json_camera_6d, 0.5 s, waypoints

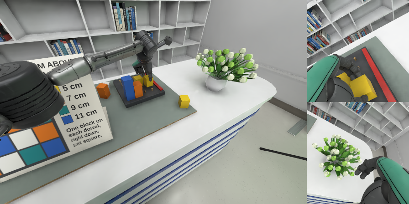R 467 -234 239, -1 75 66, -20 -64 74, 63, tips 15 8 125, 24 86 126, 6 85 125, -10 40 66, -21 39 59. L -29 -134 583, 17 66 73, 49 58 -65, 35, tips 15 -22 124, 24 -71 125, 6 -71 125, -10 -43 56, -22 -41 51. Base. Head 0 22. Camera 386, 0 -75 -66
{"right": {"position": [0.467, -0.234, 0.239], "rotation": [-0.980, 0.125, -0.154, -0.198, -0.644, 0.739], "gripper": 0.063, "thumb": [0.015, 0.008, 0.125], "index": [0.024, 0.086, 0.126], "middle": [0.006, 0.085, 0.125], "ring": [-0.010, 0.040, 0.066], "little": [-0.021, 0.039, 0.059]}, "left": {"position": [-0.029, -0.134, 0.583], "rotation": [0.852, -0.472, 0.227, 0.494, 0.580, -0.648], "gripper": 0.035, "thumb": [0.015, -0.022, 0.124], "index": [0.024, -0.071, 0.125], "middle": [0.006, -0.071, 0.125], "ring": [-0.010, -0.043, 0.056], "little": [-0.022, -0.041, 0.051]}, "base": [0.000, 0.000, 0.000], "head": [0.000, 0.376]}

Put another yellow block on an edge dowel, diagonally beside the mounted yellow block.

{"right": {"position": [0.467, -0.234, 0.239], "rotation": [-0.980, 0.125, -0.154, -0.198, -0.644, 0.739], "gripper": 0.063, "thumb": [0.015, 0.008, 0.125], "index": [0.024, 0.085, 0.126], "middle": [0.006, 0.085, 0.125], "ring": [-0.010, 0.040, 0.065], "little": [-0.021, 0.039, 0.059]}, "left": {"position": [-0.029, -0.124, 0.593], "rotation": [0.851, -0.473, 0.227, 0.495, 0.580, -0.647], "gripper": 0.020, "thumb": [0.016, -0.043, 0.119], "index": [0.023, -0.062, 0.123], "middle": [0.006, -0.062, 0.122], "ring": [-0.010, -0.043, 0.056], "little": [-0.021, -0.040, 0.052]}, "base": [0.000, 0.000, 0.000], "head": [-0.001, 0.376]}
